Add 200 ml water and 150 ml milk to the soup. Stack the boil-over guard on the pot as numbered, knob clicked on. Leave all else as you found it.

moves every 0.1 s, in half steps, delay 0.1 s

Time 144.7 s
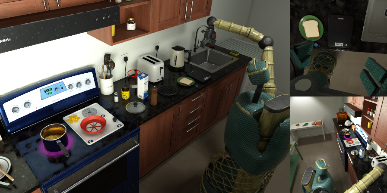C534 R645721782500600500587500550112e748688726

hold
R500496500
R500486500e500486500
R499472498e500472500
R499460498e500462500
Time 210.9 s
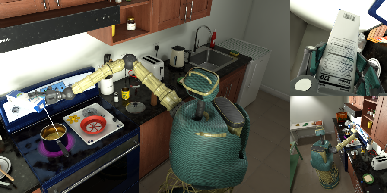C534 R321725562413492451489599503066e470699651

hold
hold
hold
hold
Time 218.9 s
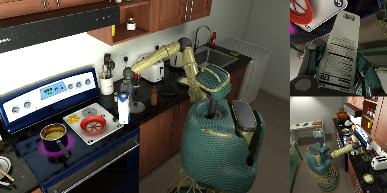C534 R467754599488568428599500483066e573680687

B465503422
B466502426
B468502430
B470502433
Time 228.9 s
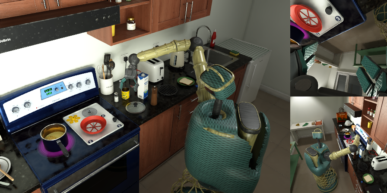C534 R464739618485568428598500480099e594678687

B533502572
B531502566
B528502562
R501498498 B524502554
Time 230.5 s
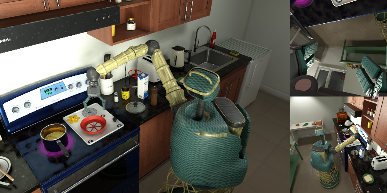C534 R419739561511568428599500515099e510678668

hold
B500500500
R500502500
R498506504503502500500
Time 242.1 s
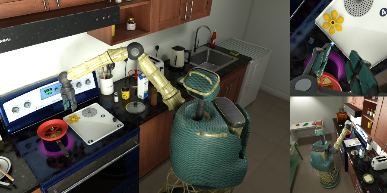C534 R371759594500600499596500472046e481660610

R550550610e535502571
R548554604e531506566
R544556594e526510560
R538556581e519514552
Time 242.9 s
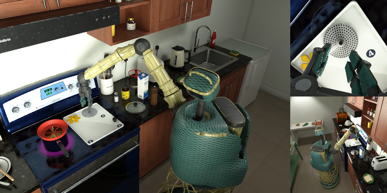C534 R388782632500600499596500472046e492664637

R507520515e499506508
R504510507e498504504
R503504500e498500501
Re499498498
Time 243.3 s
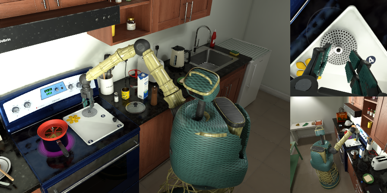C534 R390786635500600500596500472046e492666639

hold
hold
R500502500
R500504500
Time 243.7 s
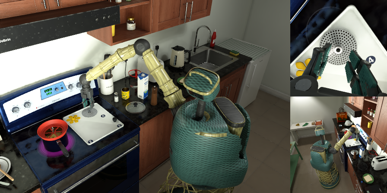C534 R390786635500600500596500472046e492665639

R500510500
R500516500
R500522500
R500526500
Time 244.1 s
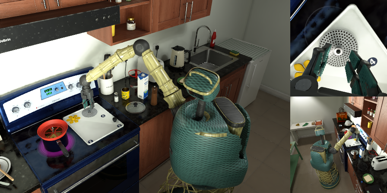C534 R390789635500600500596500472046e491666639

R502530499e488514505
R502532499e488514505
R500530500e489512502
R500524500e490510501
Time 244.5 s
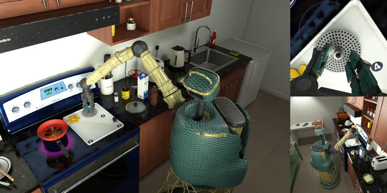C534 R390796635500600500596500472046e488669640

R502516499e493508501
R502508499e496504501
R500504497e497502500
hold
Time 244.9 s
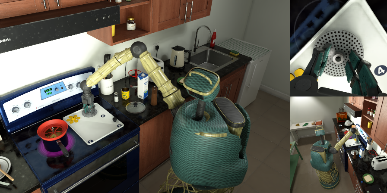C534 R390799635500600500596500472046e487671640

R500498500
R500498500500500500460
R502498499500502500460
R502498499500500500460
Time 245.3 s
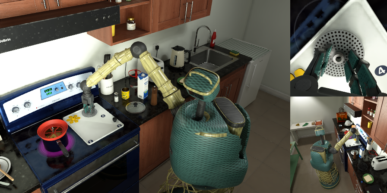C534 R390799635500600500596500471032e487671640

R502498499501500502479
hold
R500498500500500500500
hold
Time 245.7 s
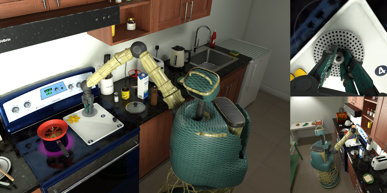C534 R390799635500600500596500471019e487670639

hold
hold
R500498497
hold
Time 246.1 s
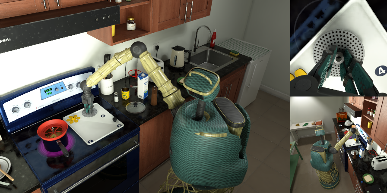C534 R390799635500600500596500471019e487671640

hold
hold
R502494499
R502488499
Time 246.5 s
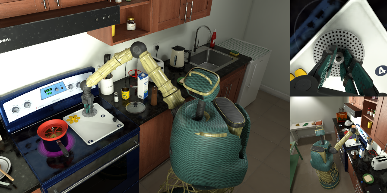C534 R389799635500600500596500471019e487671640

R502478499
R500466497
R495454485e513484494
R489446472e511482488
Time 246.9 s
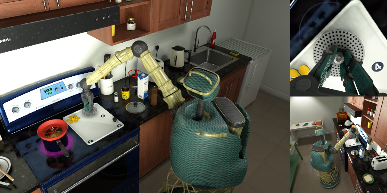C534 R389794635500600500596500471019e488669639

R482436458e505480475
R477432443e501478465
R470430428e495478454
R463430418e487482448
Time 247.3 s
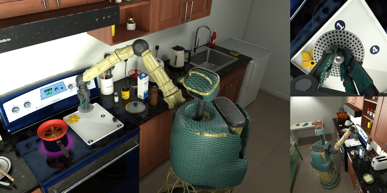C534 R385780625500600500596500471019e490664634

R460434408e481486442
R457438402e478488437
R458442399e473494436
R456448398e469498434
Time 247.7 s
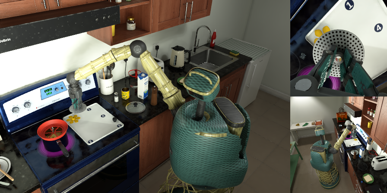C534 R376766605500600500596500471019e486661621

R454454395e467504431
R452460393e462508429
R451468392e461514428
R452474393e460520429
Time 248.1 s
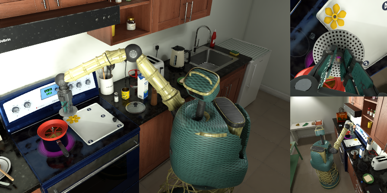C534 R365756582500600500596500471019e478661606

R455482396e461526431
R457490402e461528433
R460502411e462532438
R464512422e464534446
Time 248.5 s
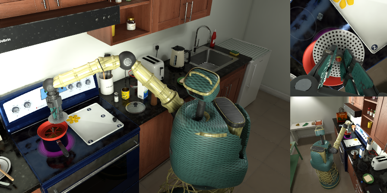C534 R355753560500600500596500471019e469667590

R473526441
R483532462
R493526482
R499516496
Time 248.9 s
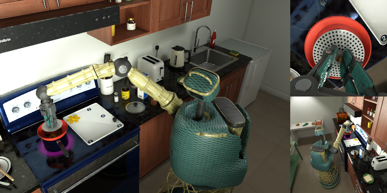C534 R349759548500600500596500471019e462674580

R503506500
hold
R500498500
hold
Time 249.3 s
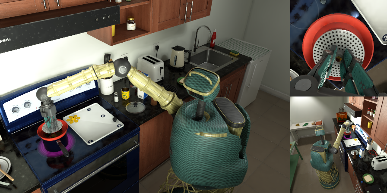C534 R350760548500600500596500471019e462674580

hold
hold
R500500500
R500502500
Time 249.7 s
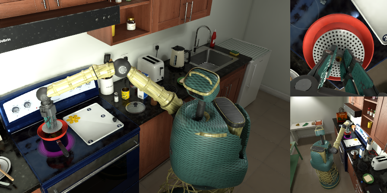C534 R349760548500600500596500471019e462674580

R500506500
R500508500
R500510500
R500510500
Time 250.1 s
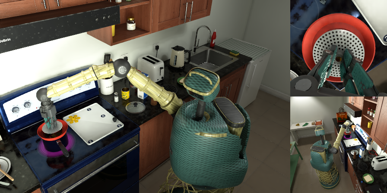C534 R349762548500600500596500471019e462675580

R500510500
R502510499
R502510499
R502510499
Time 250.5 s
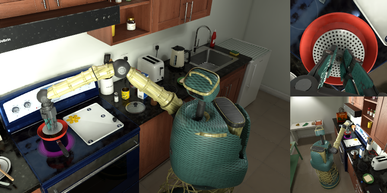C534 R349765548500600500596500471019e461675580

R502510499
R500510500
R500510500
R502510499
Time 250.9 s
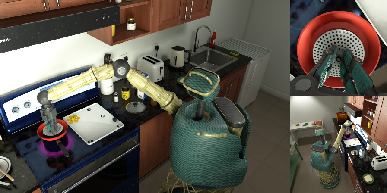C534 R349767549500600500596500471019e461676580

R502510499
R502508499
R500508500
R500508500
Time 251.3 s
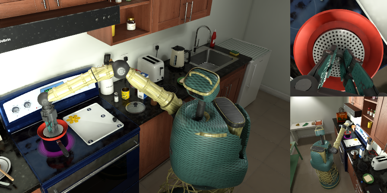C534 R349769548500600500596500471019e460677580

R500510500
R502510499
R502510499
R500508500
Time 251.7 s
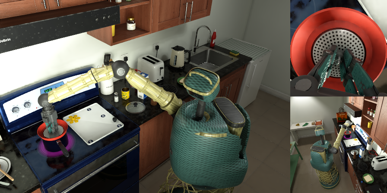C534 R349772548500600500596500471019e460677580

R500506500
hold
R502502499
hold
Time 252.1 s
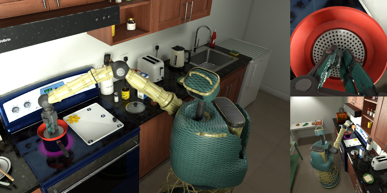C534 R349773549500600500596500471019e459678579

hold
R500500500
hold
hold
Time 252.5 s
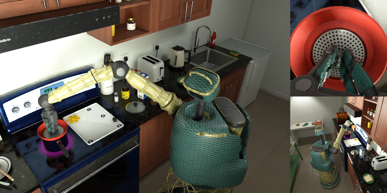C534 R349773549500600500596500471019e459678579

hold
R500500500500500500527
hold
hold
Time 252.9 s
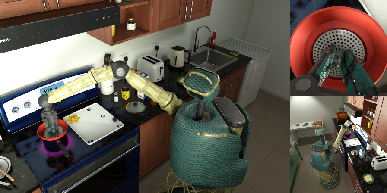C534 R349773549500600500596500471033e459678580

R502498499
hold
R502494499
R502488499
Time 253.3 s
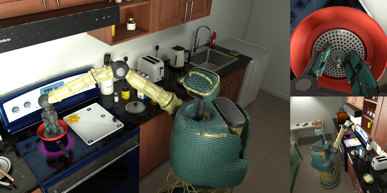C534 R349773549500600500596500471046e459678580

R502478499
R500466500
R500454500
R501446504
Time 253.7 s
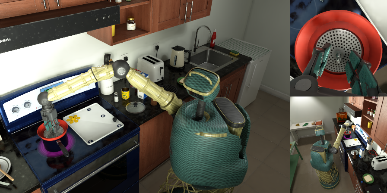C534 R349767549500600500596500471046e460676579

R507442520
R511444543
R518454572e526472551
R523470594e528474566
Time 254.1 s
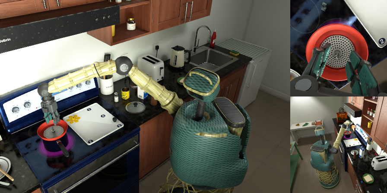C534 R351755555500600500596500471046e464671582

R525488605e529478570
R525506608e526484570
R522524611e521492570
R520538612e515500569
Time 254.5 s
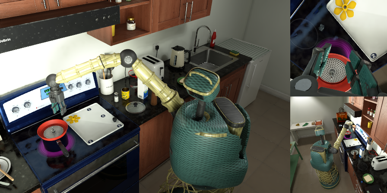C534 R356754578499600500596500471046e471666597

R518554609e509508566
R516564598e504516560
R513572582e498522549
R509572566e493524538
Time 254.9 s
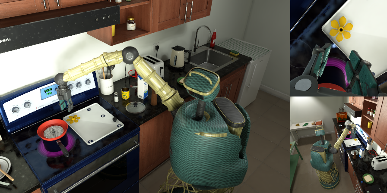C534 R360767601500600499596500471046e473668612

R506566550e490522528
R503558537e487522522
R503550524e489518515
R503538516e491514511
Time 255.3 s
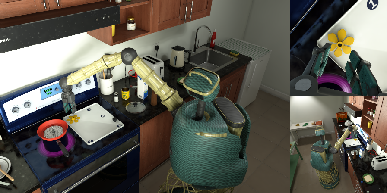C534 R361781611500600500596500471046e471673619

R502524509
R501512504
R501504502
hold
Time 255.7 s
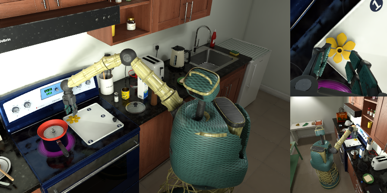C534 R362786613500600500596500471046e470676620

hold
R502500499
R502504499
R502510499
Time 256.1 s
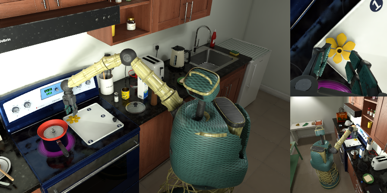C534 R362786613500600500596500471046e470675620

R502516499
R503522500
R504528499
R504530499
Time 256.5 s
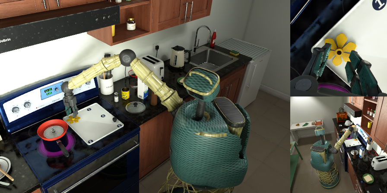C534 R362790614500600500596500471046e469677620

R503530497
R502530499
R502526499e491514505
R502518499
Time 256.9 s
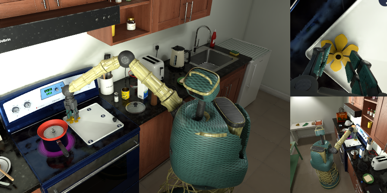C534 R363797613500600500596500471046e467679620

R500510500
hold
hold
R502498499500500500460
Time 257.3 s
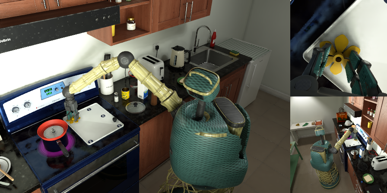C534 R363799613500600500596500471046e466680621

R502498499500500500460
R502498499500500500460
R500500500500500500472
R500500500
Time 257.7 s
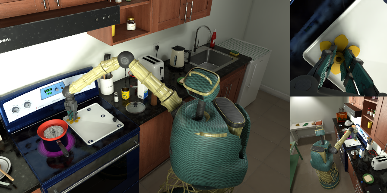C534 R363799613500600500596500471021e466680621

hold
hold
hold
R502494499
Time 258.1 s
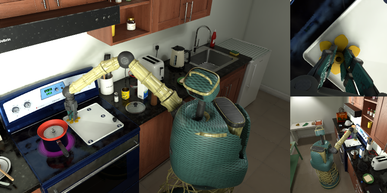C534 R363799613500600500596500471021e466680621

R502488499
R500474497
R499460496
R498444489
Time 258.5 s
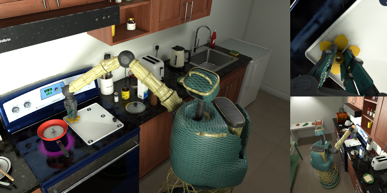C534 R363796613500600500596500471021e467679621

R499432480e516476491
R495418467e518472484
R492410457e516470476
R487404440e513472463
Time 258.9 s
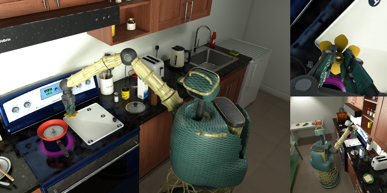C534 R362780608500600500596500471021e471674618

R484404424e508474451
R484412411e501480443
R482422399e494486439
R479438394e488494434
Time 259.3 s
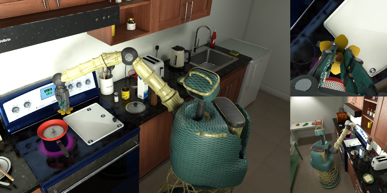C534 R358760591500600500596500471021e472668608

R478454386e484500429
R478472386e478508429
R478488389e478514432
R482506399e476520439
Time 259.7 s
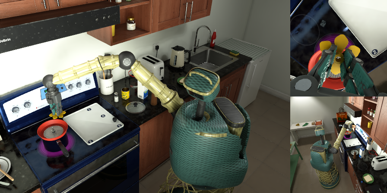C534 R353751567500600500596500471021e469668593

R485522412e478522447
R489532435e480520462
R492536457e485518476
R496532480
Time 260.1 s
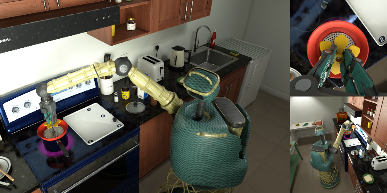C534 R349756550500600500596500471021e463672581

R500522494
hold
hold
R500498500
